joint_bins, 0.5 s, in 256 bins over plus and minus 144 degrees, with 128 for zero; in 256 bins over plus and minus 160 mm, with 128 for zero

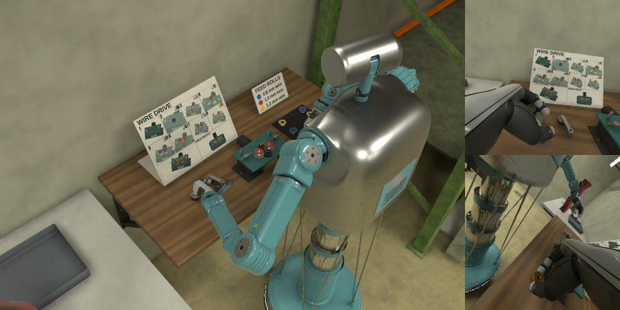R joints 25 57 -54 114 80 -55 -52, 300 -187 101, 0 0 -100, 0 100 0, 10, tips 15 27 124, 16 61 126, 6 44 64. L joints -40 59 7 119 58 -13 52, 350 315 157, 26 -70 -67, -94 -35 0, 22, tips 15 -29 125, 24 -66 126, 6 -65 126. Torso joints 468. Base. Camera -483 970 1461, 50 -46 -73, -67 -74 0

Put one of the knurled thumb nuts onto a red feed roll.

140 116 125 122 132 113 121 0 128 128 128 128 128 128 128 129 127 128 128 128 128 128 128 128 59 128 128 128 128 128 128 128 128 128 128 128 128 128
